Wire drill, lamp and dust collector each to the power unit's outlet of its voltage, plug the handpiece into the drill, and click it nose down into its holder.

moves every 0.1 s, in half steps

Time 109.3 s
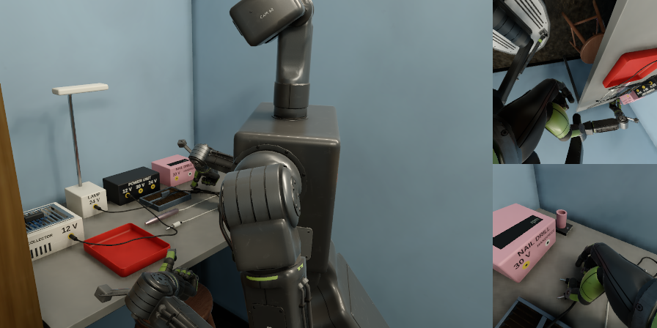C519 R458650612465591525558500582014t517526607i517568608m506543574r490541566l479539560e527614543 L461629451507480598485403481014t517473606i517433607m507456574r490459566l478461559e516635359

hold
R500496498
hold
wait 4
R498498499
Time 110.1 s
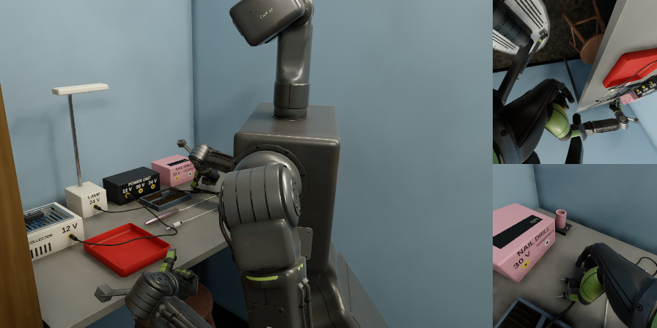C519 R458650612466591524558500582014t517526607i517568608m506543574r490541566l479539560e527614543 L461629451507480598485403481014t517473606i517433607m507456574r490459566l478461559e516635359

hold
hold
R500498498500506498500
R497498497498512499500
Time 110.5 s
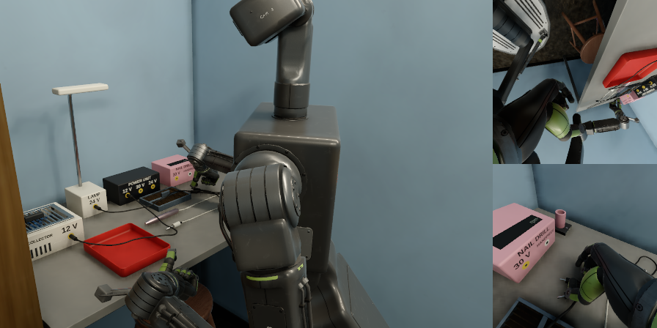C519 R458650612467591525559500581014t517526607i517568608m506543574r490541566l479539560e526614543 L461629451507480598485403481014t517473606i517433607m507456574r490459566l478461559e516635359

R495500495495522495500
R495500495492528494500
R492502494492532494500
R492502494492534494500
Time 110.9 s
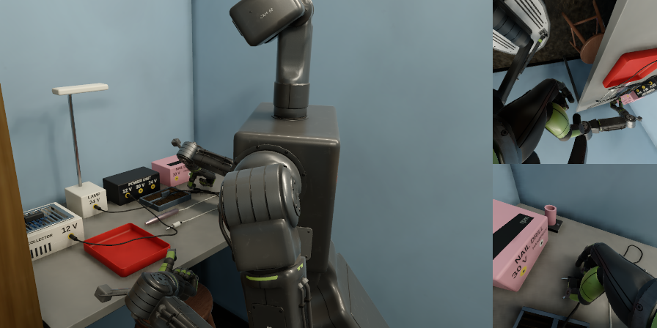C519 R457651611476594526576501565014t517526607i517568608m506543574r490541566l479539560e515614542 L461629451507480598485403481014t517473606i517433607m507456574r490459566l478461559e516635359

R493500496492534494500e439484502
R495500495490532492500
R495502495492530494500
R495506495495526495500
